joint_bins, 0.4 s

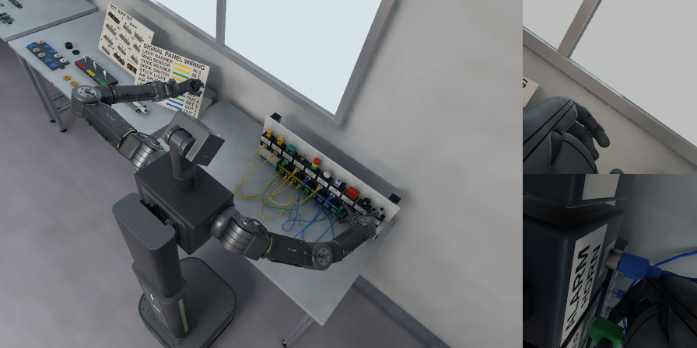R joints 46 44 -36 45 104 -71 92, 621 -350 147, 46 88 -8, 1 -10 -100, 4, tips 14 26 91, 15 47 94, 6 38 52, -9 36 47, -18 35 43. L joints 39 105 -55 113 56 8 118, 504 400 390, 56 -79 -26, -82 -58 0, 14, tips 14 -21 91, 14 -58 91, 5 -37 62, -8 -33 56, -18 -33 50. Torso joints 801. Base. Camera -319 -476 1390, 52 31 -79, 65 -75 13

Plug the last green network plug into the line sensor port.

129 127 128 126 128 128 127 0 128 128 128 128 128 128 128 128 128 128 128 128 128 128 128 128 128 128 128 128 128 128 45 128 128 128 128 128 128 128 128 128 128 128 128 128 128 128 128 128 128 128
